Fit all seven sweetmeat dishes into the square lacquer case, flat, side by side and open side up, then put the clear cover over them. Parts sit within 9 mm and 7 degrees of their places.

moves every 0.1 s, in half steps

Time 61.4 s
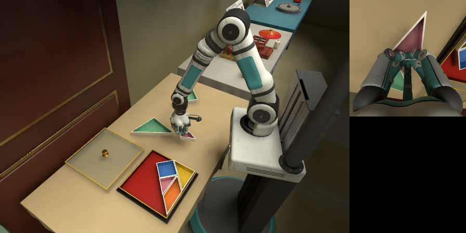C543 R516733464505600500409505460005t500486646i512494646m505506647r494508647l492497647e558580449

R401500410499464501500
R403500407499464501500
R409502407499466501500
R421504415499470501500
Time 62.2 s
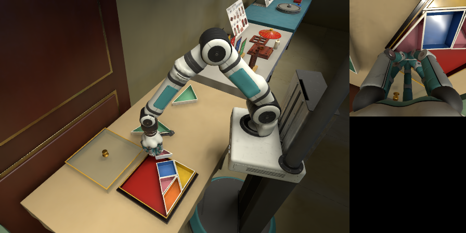C543 R485734432505600501433505426005t500486645i512494646m505507647r494508647l492497647e542590432

hold
R501498501499500501500
hold
hold
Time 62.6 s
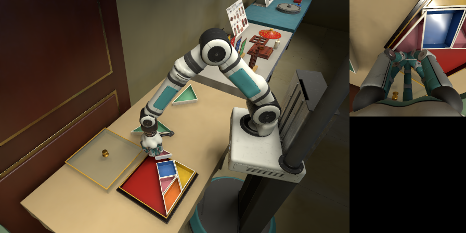C543 R485735432505600501433504426005t500486645i512494646m505507647r494508647l492497647e542590432

hold
hold
R503496503
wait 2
R503498503
hold
R501500501
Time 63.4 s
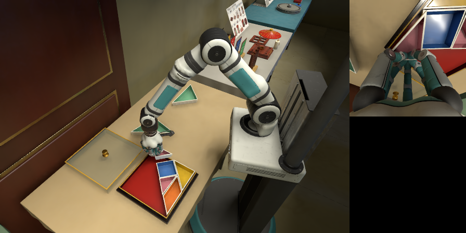C543 R485735432505600501433504426005t500486645i512494646m505507647r494508647l492497647e542590432

R501508501
R503516500
R503520500501500501500i487510492
R503524500
